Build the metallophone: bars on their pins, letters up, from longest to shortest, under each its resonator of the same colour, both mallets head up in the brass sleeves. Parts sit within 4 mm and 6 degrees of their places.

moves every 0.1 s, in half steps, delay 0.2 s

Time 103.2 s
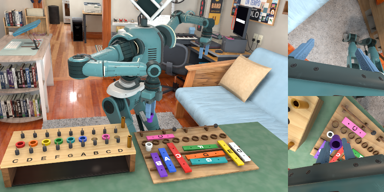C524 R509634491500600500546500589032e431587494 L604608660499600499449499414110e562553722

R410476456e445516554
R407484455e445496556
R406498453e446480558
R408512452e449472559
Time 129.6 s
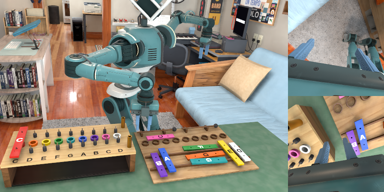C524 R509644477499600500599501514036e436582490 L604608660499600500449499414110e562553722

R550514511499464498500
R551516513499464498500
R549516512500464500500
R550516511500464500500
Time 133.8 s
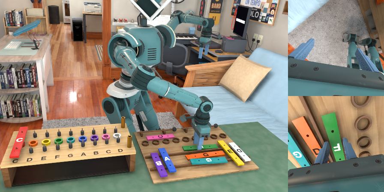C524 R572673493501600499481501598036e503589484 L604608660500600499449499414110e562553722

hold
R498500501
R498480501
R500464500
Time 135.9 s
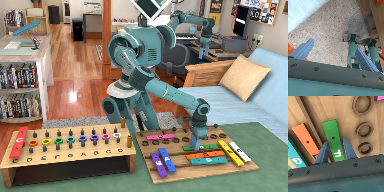C524 R569676493500600500481500598036e500589483 L604608660499600500449499414110e562553722

R500500500
hold
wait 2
R500478500500502500500
R497456499500508500500
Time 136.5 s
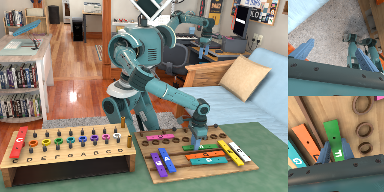C524 R569676493500600500482500598029e500589483 L604608660499600500449499414110e562553722

R488454497500522500500
R476462495500532500500
R470470491502536499500
R465474489502536499500
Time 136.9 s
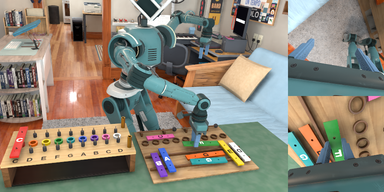C524 R567668492500600500493500600029e496585482 L604608660499600500449499414110e562553722

R462476488500538500500
R463476490500538500500
R463476490500536500500
R462476488501536502500
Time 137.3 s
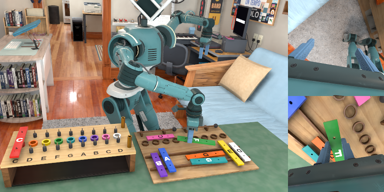C524 R559662490501600500522499598029e486582480 L604608660499600500449499414110e562553722

R462478488501536502500
R463476490500536500500
R463476490500536500500
R463476490500536500500e460490502
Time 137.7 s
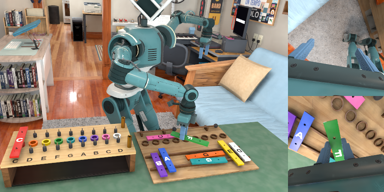C524 R550657487500600500548499588029e477581479 L604608660499600500449499414110e562553722

R462476488500536500500e456486504
R462476488500536500500
R463478490500536500500
R463476490500536500500
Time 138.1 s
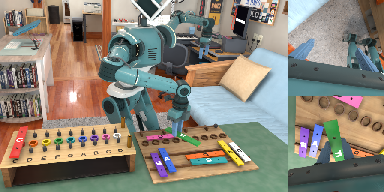C524 R542651485501600500571499570029e467579480 L604608660499600500449499414110e562553722

R461476490501536502500
R463476490502538499500
R465476489500538500500
R462476488500536500500
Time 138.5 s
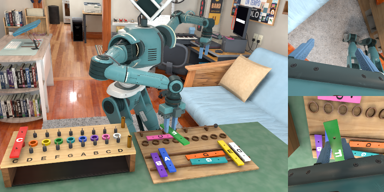C524 R534646482501600500588499548029e457579481 L604608660499600500449499414110e562553722

R463478490500536500500
R463478490500536500500
R462476488500536500500
R460476489501536502500
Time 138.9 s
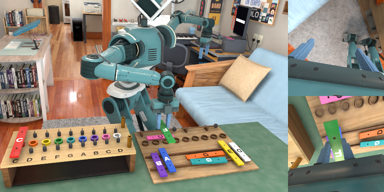C524 R525641480501600500598499520029e449579484 L604608660499600500449499414110e562553722

R460478489501536502500
R462480488500536500500
R460484489500536500500
R459488489500536500500
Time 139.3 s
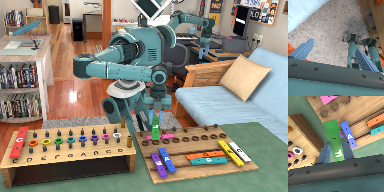C524 R517636477501600500600499492029e440581488 L604608660499600500449499414110e562553722

R458494488500536500500
R458498488500536500500
R458500488500536500500
R458500488501536502500
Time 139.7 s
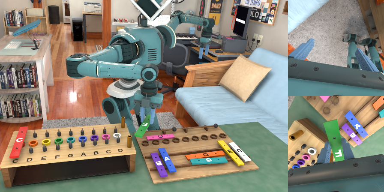C524 R507634474501600500593499464029e432582493 L604608660499600500449499414110e562553722

R457500486501536502500e473514522
R457498486500536500500e470520526
R455498486500536500500e472514525
R456500488500538500500
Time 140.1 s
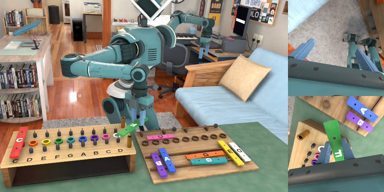C524 R498634471500600500580499440029e426585498 L604608660499600500449499414110e562553722

R456500488501538502500
R458500488501536502500
R457500486500536500500
R457500486498536501500
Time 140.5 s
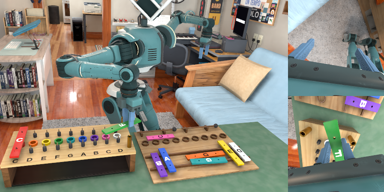C524 R488633468500600500559500419029e420587503 L604608660499600500449499414110e562553722

R456500488498536501500
R456498488500536500500e483510522
R455498486500536500500e485514521
R457500486501536502500e486510519
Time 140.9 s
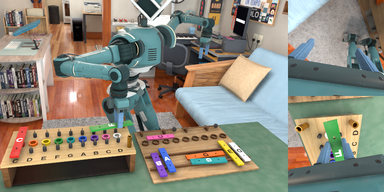C524 R478634465500600499534499406029e416588509 L604608660499600500449499414110e562553722

R458502488501536502500
R458502488500536500500
R456502488500536500500
R455504486500538500500
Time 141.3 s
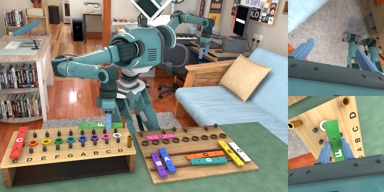C524 R469634462500600499506500400029e413590513 L604608660499600500449499414110e562553722

R457504486500538500500e490506517
R458502488500536500500e492512517
R458502488501536502500
R456504488501536502500
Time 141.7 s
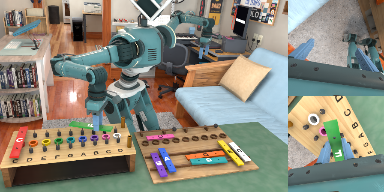C524 R459634459500600499478499403029e410591517 L604608660499600500449499414110e562553722

R456504488500536500500
R457502486500536500500
R457502486500536500500e497506508
R456502488500536500500e496508510
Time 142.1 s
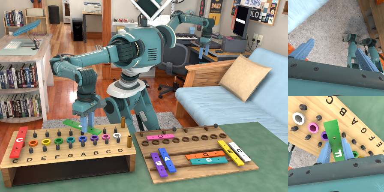C524 R449635456500600500451500413029e409591520 L604608660499600500449499414110e562553722

R456504488500536500500e497506508
R460502487501534502500
R477500492501522502500
R493500499
